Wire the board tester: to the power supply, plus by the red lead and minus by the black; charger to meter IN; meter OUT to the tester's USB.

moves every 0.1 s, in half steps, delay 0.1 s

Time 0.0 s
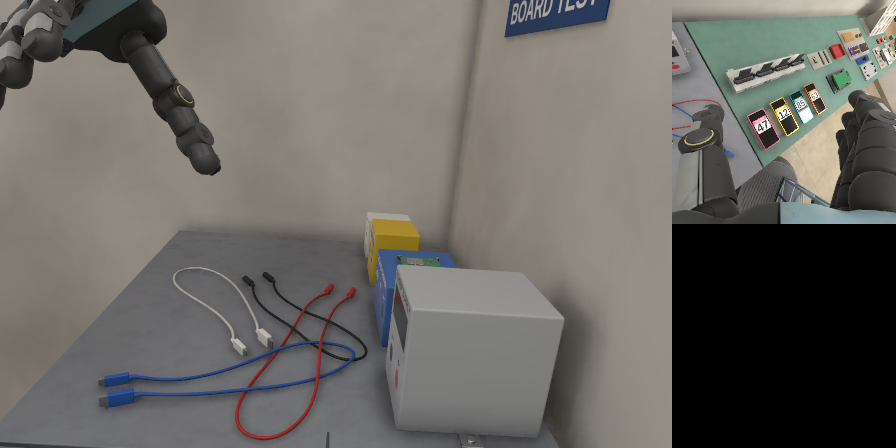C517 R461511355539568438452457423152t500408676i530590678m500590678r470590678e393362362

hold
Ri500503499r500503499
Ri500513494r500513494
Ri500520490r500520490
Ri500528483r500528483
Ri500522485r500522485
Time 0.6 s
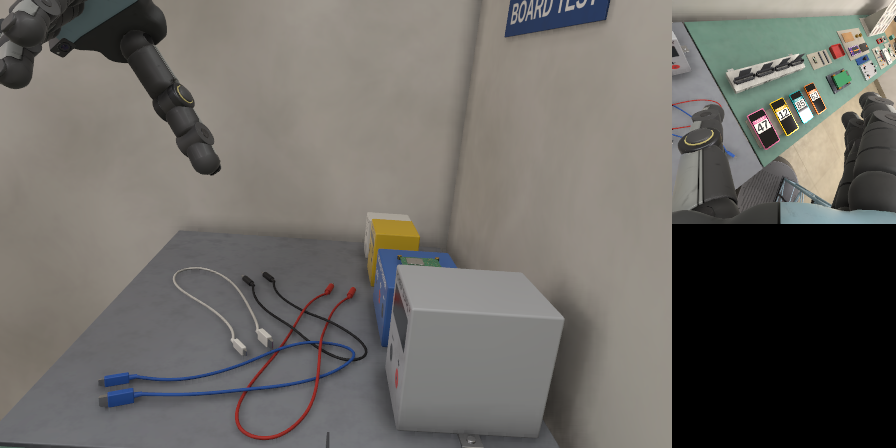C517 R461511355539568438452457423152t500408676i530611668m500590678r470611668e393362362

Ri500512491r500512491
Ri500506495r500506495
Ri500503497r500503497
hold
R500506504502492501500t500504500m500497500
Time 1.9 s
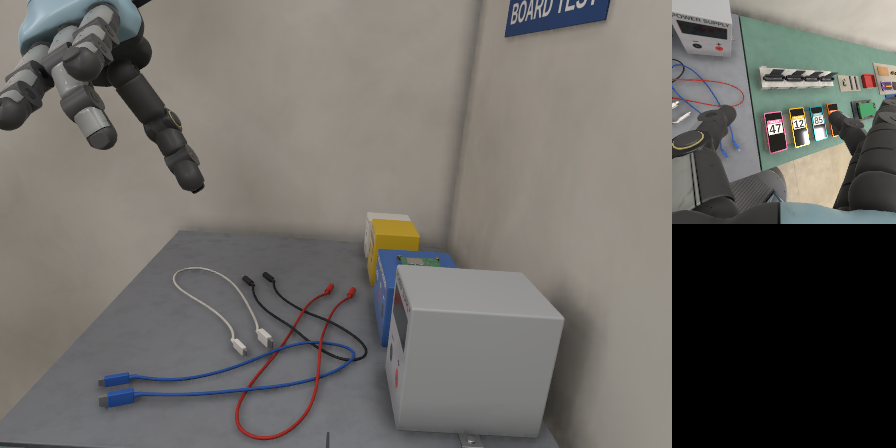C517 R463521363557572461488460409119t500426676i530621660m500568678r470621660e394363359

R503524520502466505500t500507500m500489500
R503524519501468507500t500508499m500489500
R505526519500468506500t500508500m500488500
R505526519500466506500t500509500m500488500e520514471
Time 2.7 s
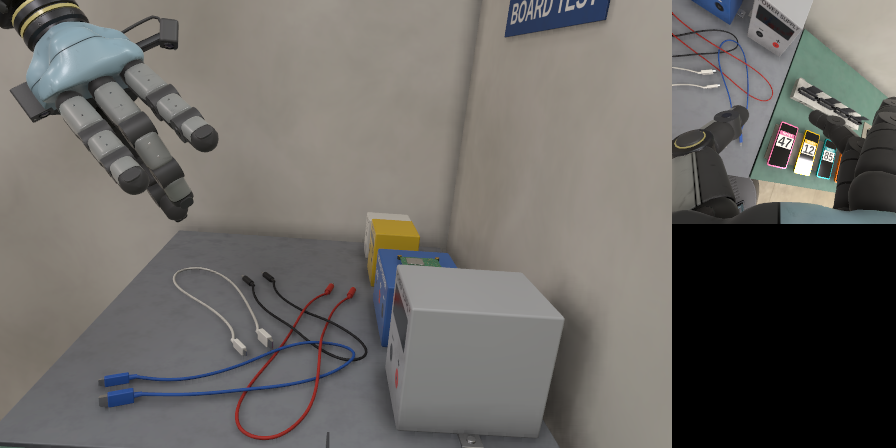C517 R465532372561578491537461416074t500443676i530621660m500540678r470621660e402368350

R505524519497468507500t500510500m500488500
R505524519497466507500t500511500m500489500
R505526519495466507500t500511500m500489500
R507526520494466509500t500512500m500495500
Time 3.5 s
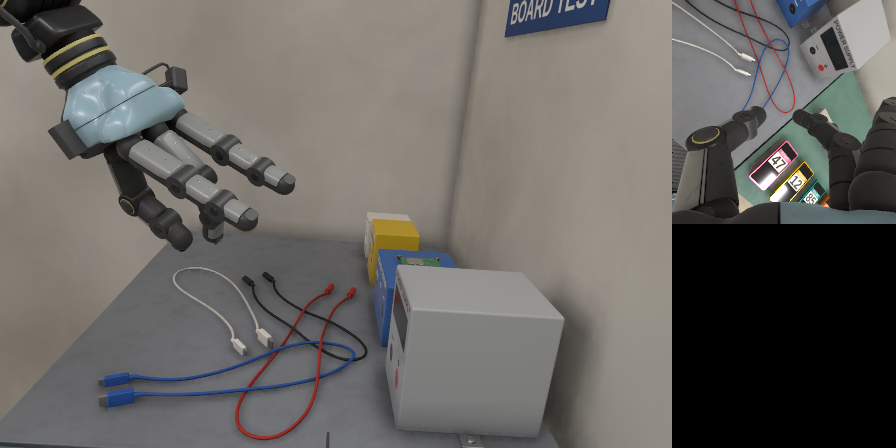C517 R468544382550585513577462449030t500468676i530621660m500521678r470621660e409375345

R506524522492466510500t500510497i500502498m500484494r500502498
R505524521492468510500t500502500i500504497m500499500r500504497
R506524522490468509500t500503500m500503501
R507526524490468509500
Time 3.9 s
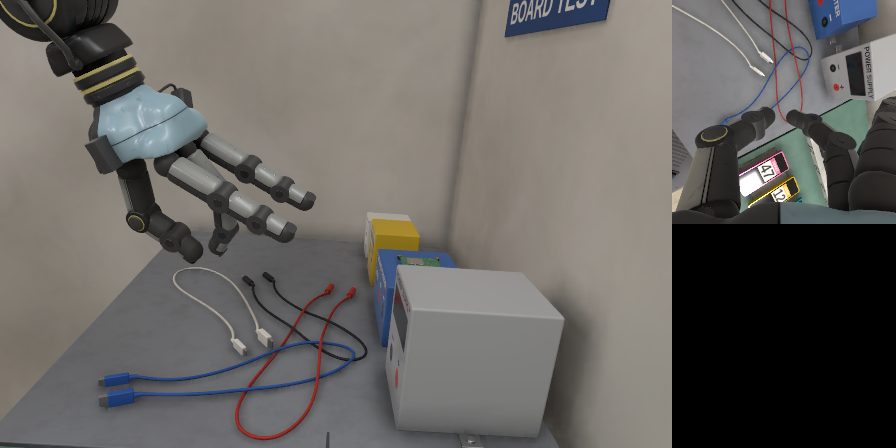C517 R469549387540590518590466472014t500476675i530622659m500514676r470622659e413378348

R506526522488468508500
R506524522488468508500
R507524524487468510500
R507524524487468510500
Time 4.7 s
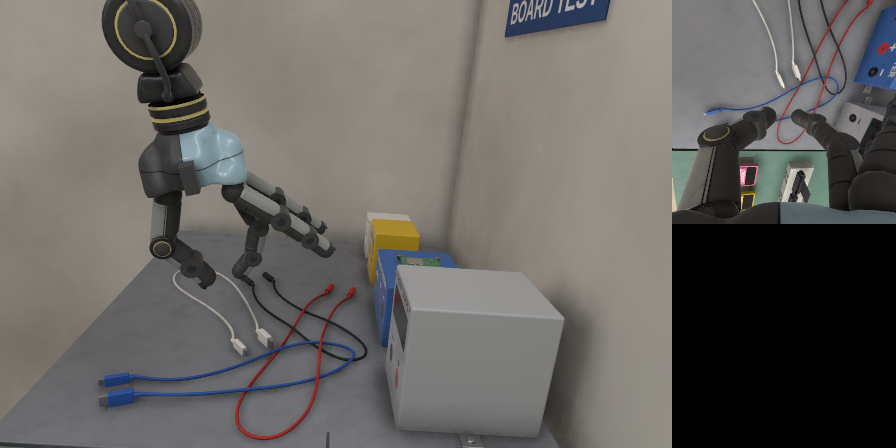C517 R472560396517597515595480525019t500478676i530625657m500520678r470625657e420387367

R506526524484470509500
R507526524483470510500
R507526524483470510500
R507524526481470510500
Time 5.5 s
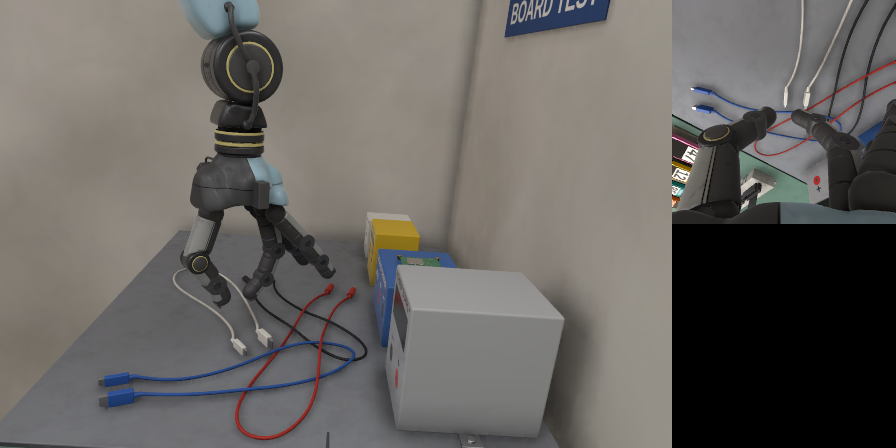C517 R474571406499600495577504563019t500478676i530625657m500520678r470625657e424399389

hold
R500502500
R502520501500502500500t500502499m500497499
R502538501t500507498i500496504m500489496r500496504
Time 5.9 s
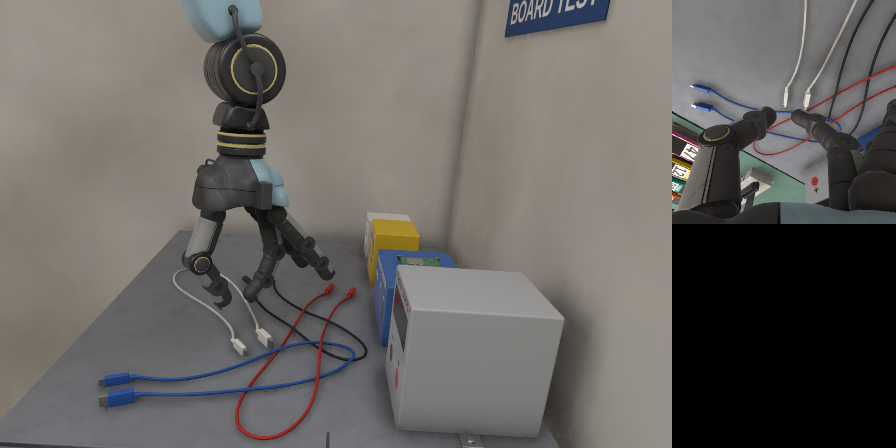C517 R474571406499600495577504563019t500478676i530625657m500520678r470625657e425400390

R502548501500502500500t500502499i500499500m500497499r500499500
R502548501t500507498i500496503m500490497r500496503
R500548500501504498500t500498501i500502498m500505502r500502498
R500544500
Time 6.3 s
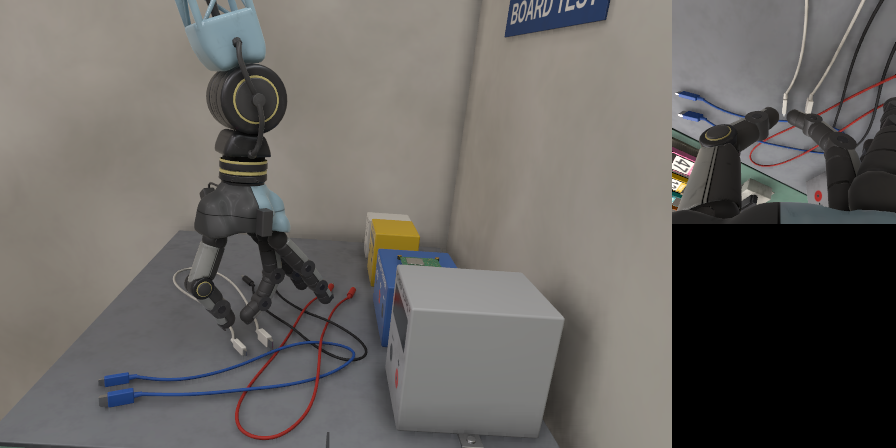C517 R474582406499600495578504562006t500483674i530621659m500511675r470621659e429408393

R502526501
R501508498
hold
hold
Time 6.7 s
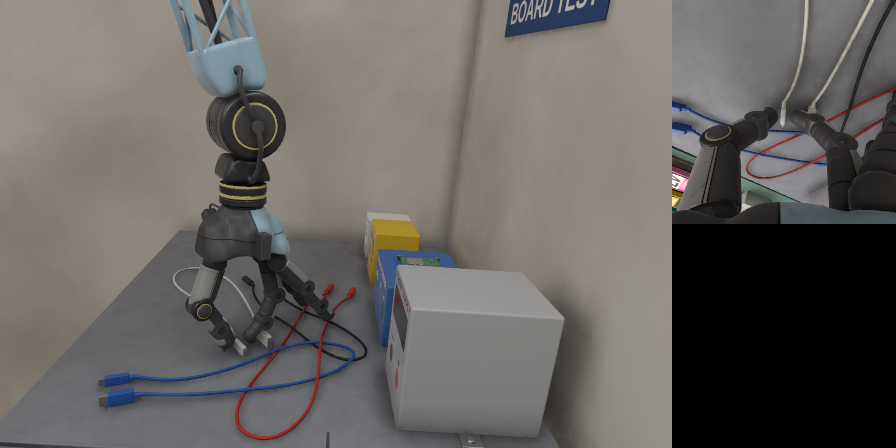C517 R474587406500600495579504561015t500480675i530624657m500518678r470624657e431411393

hold
R500502500
R500504500
R500506500
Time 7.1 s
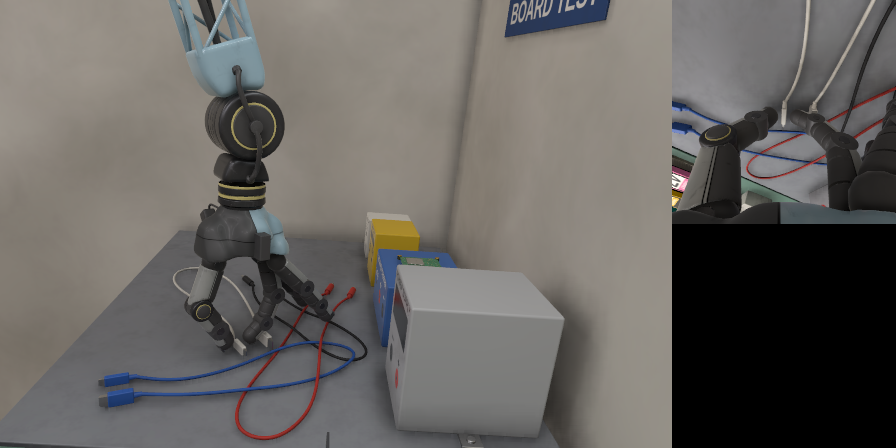C517 R474587406500600495579503561015t500480675i530624657m500518678r470624657e431412393

R500506500
R500500500m500501501
Rm500502501
hold
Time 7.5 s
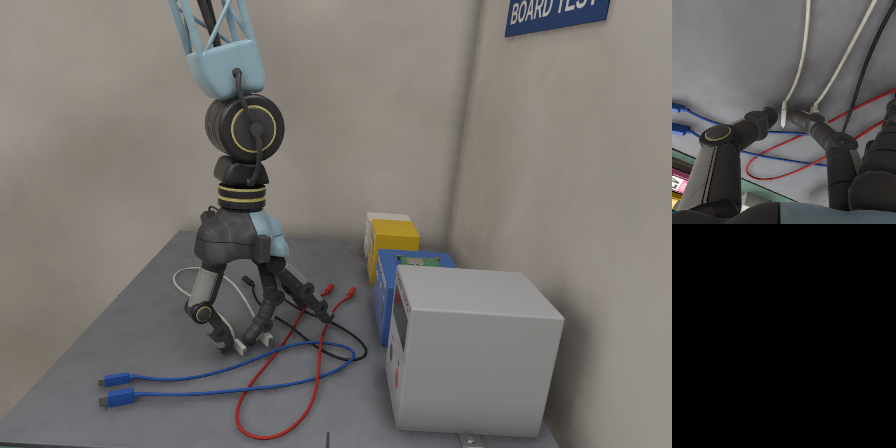C517 R475587406500600495579503561015t500480675i530624657m500518678r470624657e431412393

hold
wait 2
Rm500499500
R498500499t500503500m500496500
R498502499t500504500m500495500
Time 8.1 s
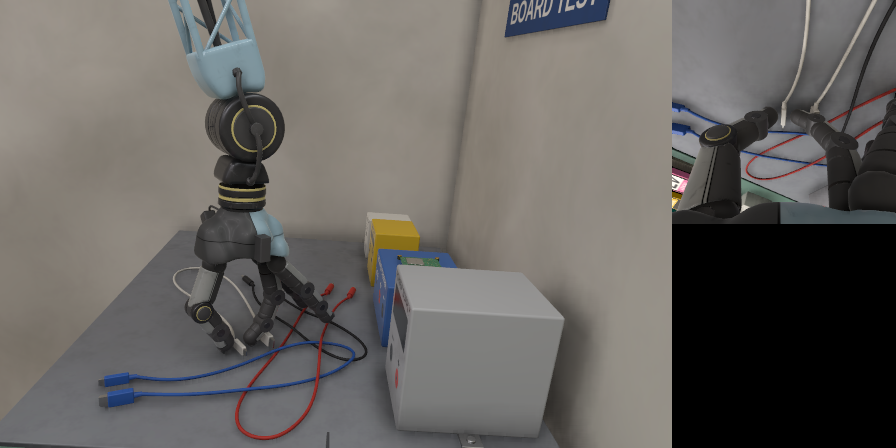C517 R475587406500600495579503561015t500480675i530624657m500518678r470624657e431412393

R498502499m500495500
Rt500504500m500495500
R500502500t500504500m500495500
Rt500504501m500495500
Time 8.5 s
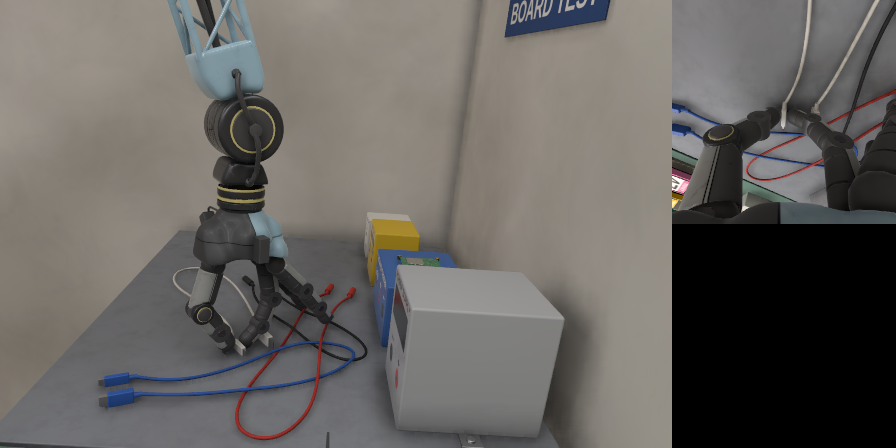C517 R474588406500600495579503561005t500484675i530624657m500512678r470624657e431412393

R498504499t500501500m500498499
Rt500503498i500496503m500494497r500496504
R498506499i500493506m500493496r500493506
Rt500505498i500492506m500491497r500493506
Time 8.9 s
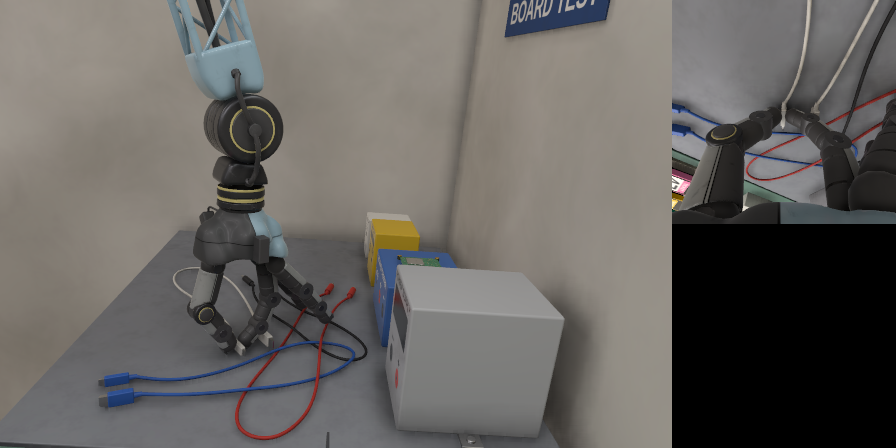C517 R474588406500600495579503561003t500485676i530622659m500511678r470623659e431412393

Ri500492506m500492498r500492506
Ri500492506r500492506
Rt500506498i500492505m500491497r500492506
Rt500509496i500492505m500487494r500492505
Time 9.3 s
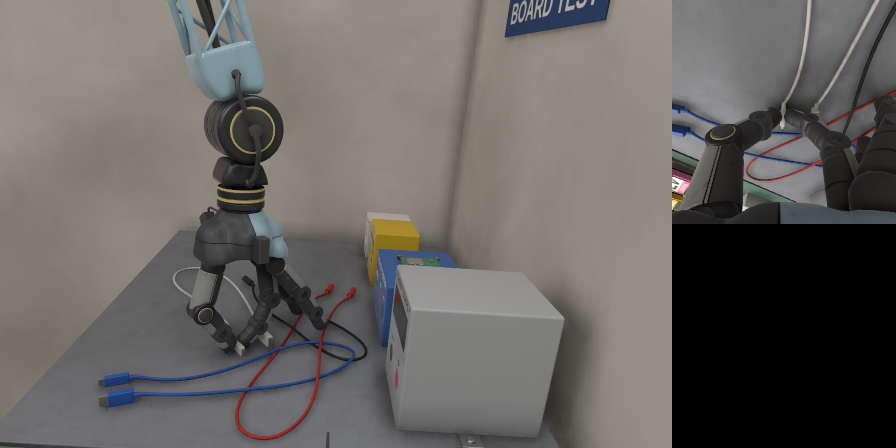C517 R474588406500600495579503561002t500485676i530613666m500510678r470613666e431412393

R498502499t500510496i500492505m500486494r500493505
R498500499i500492505r500494504
R500496500i500492504r500494503
R500490500i500491504r500498501
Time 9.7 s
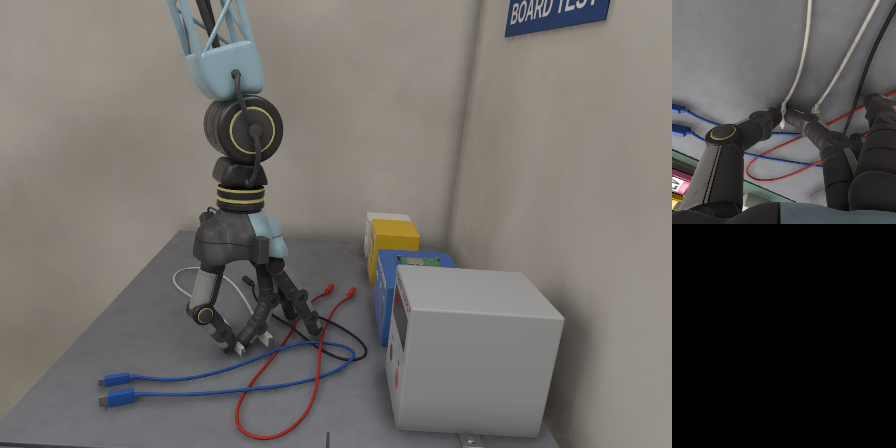C517 R474588406500600495579503561001t500486675i530603672m500510678r470605672e431412393

R500482500r500499501
R500472500i500496502r500497501
R500464500r500498501
R500458500r500501499
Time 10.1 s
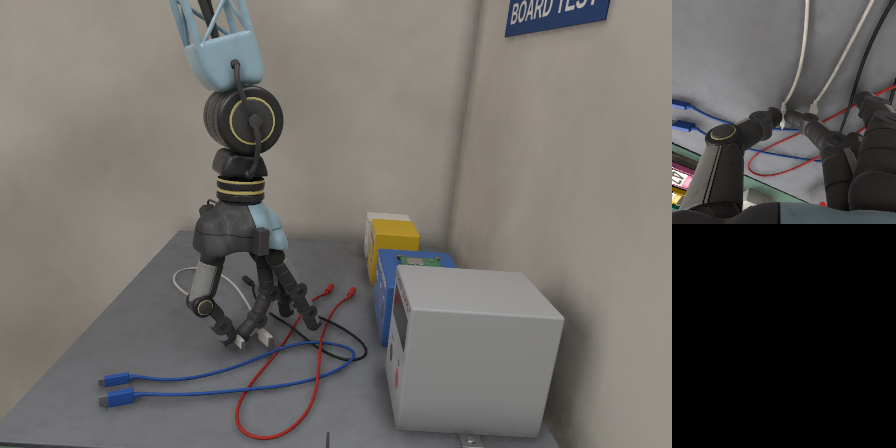C517 R474583406500600495579503561001t500486675i530595676m500510678r470601674e429407392

R501458498r500498501
R501474498
R500492500
hold
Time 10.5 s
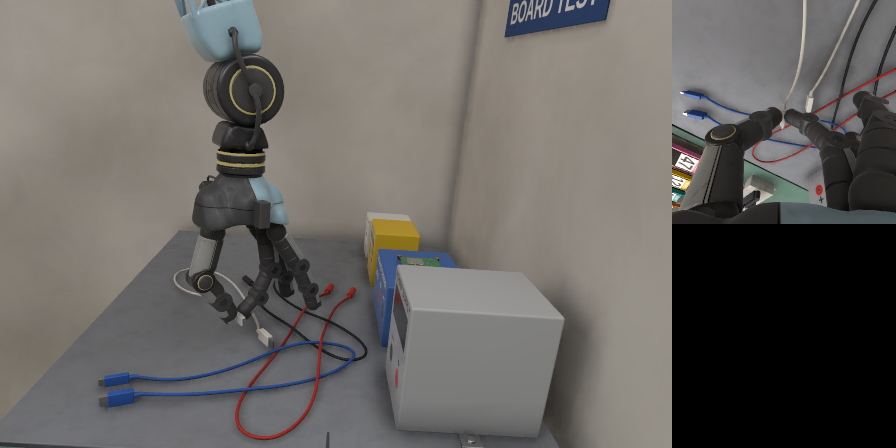C517 R474576405500600495579503561001t500486675i530595676m500510678r470599675e426403391

hold
hold
R509492521504498489500
R520486542510496476500
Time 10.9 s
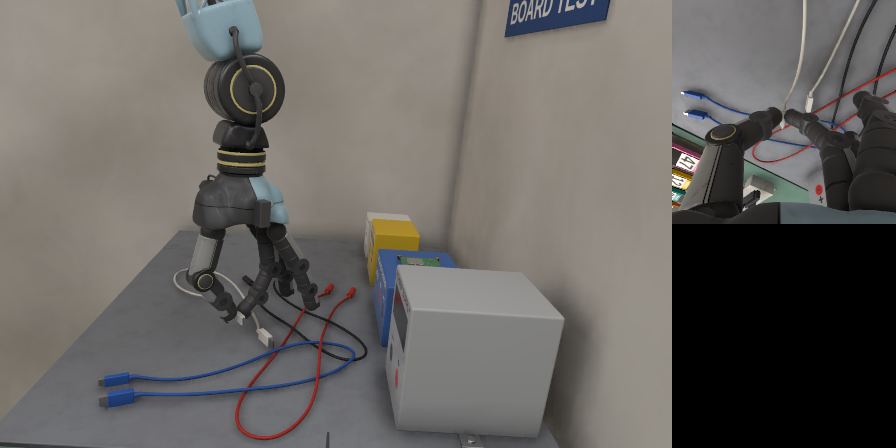C517 R475576406501600495579502561001t500486675i530595676m500510678r470599675e426402392

R521484551512494470500
R521486551512492470500
R523486550516492472500
R523486550517492474500
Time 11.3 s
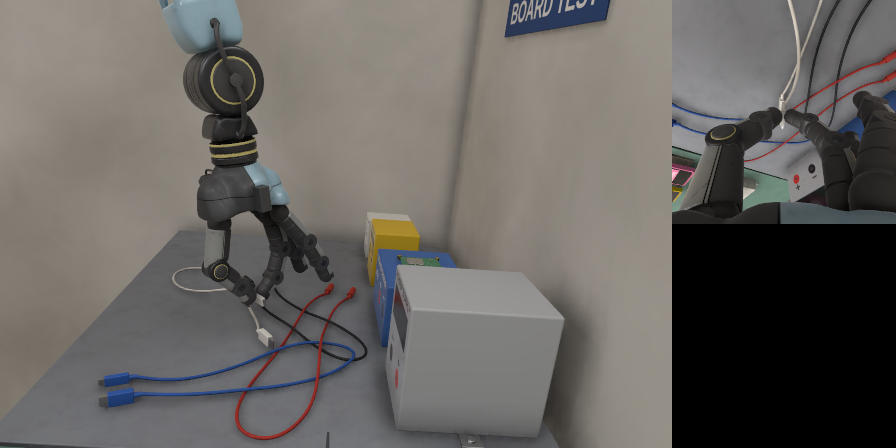C517 R480573417522598504574481564001t500486675i530595676m500510678r470599675e421399399

R521488549519490475500
R523492550519490475500
R524494548520490478500
R524496548523488479500
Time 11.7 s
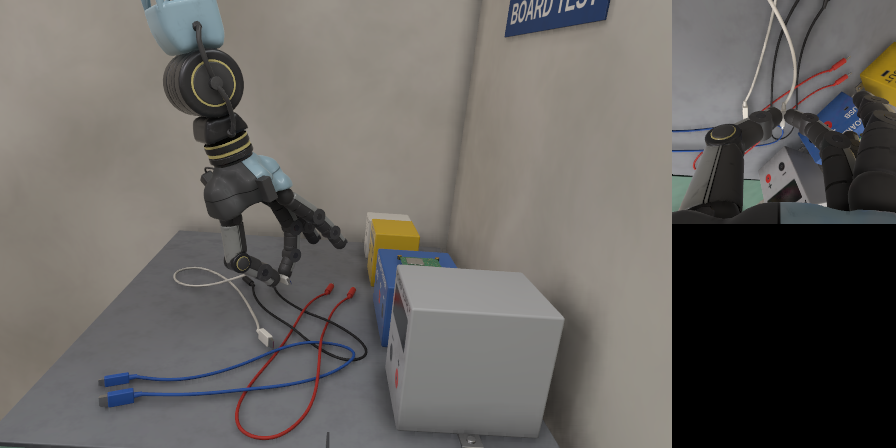C517 R486571428538591518564460565001t500486675i530595676m500510678r470599675e421400400

R525496546525488480500
R525498546524488482500
R524502548526486484500
R526504549527484485500
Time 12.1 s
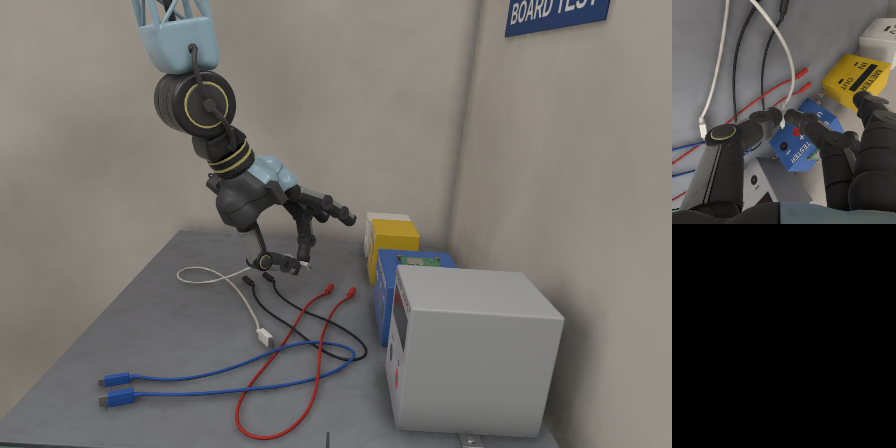C517 R492570439548580536551441562001t500486675i530595676m500510678r470599675e428406392

R527506545529484488500
R526508547530484490500
R526510549531482493500
R526512547530480495500
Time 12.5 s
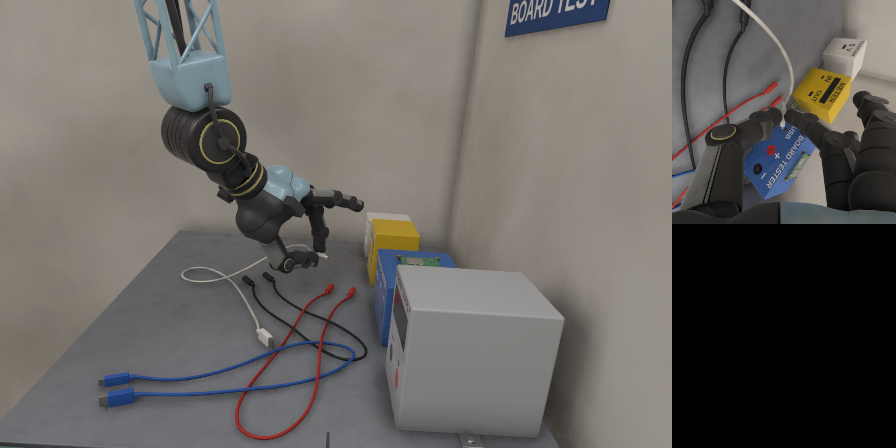C517 R497571449550568554540427555001t500486675i530595676m500510678r470599675e436414382

R529514546530480495500
R528514548531480497500
R528516548530478499500
R529516546530478501500
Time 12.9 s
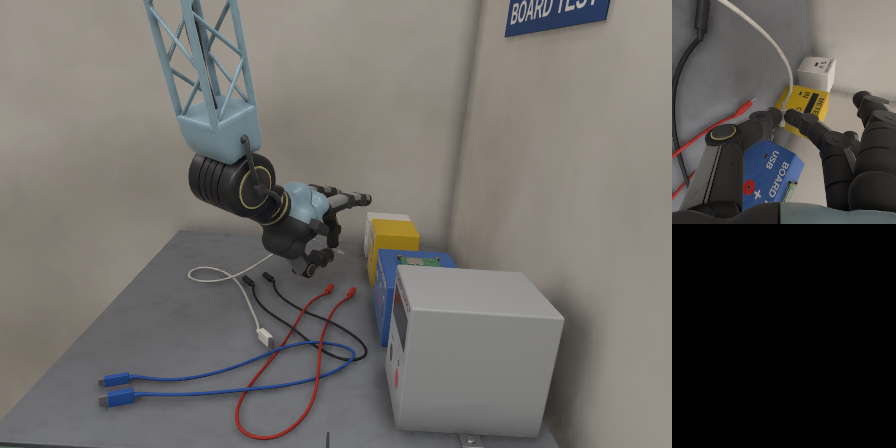C517 R504573461542550576529414541001t500486675i530595676m500510678r470599675e447437364

R528516548529478503500e526608467
R527516545529478503500e517600490
R518512526518486503500e509564499
Re503526497
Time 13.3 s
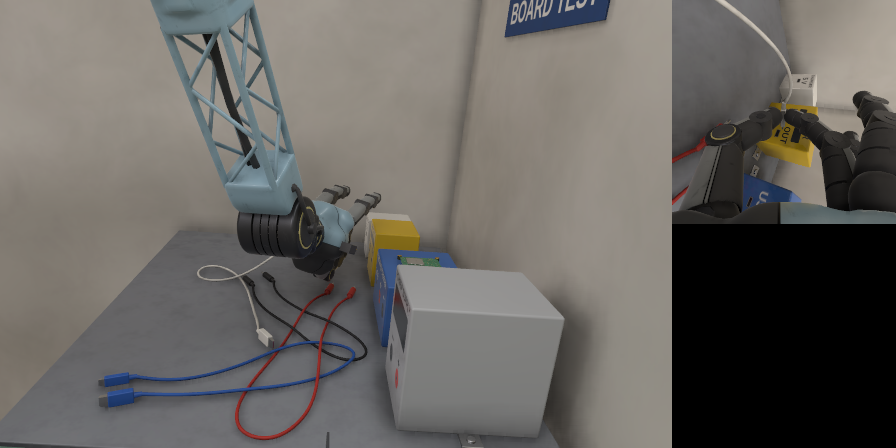C517 R510576471529534590525407527001t500486675i530595676m500510678r470599675e451455360

hold
hold
hold
R509506499
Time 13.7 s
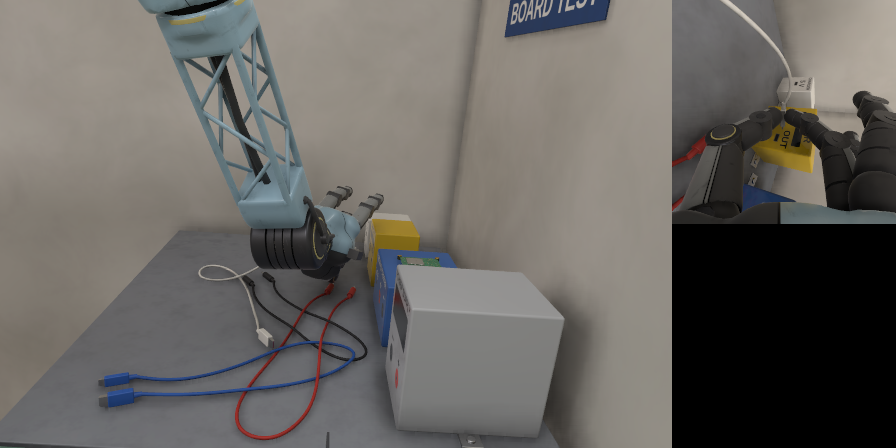C517 R510576471528533590525407526001t500486675i530595676m500510678r470599675e451456360

R518510498
R522514498
R518512498
R512508498
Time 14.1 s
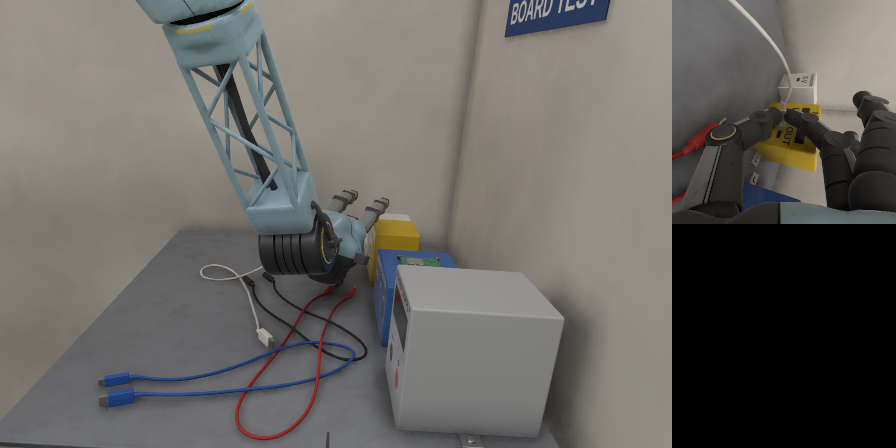C517 R514579471528533590525407526001t500486675i530595676m500510678r470599675e451459361

R509508499
hold
hold
hold
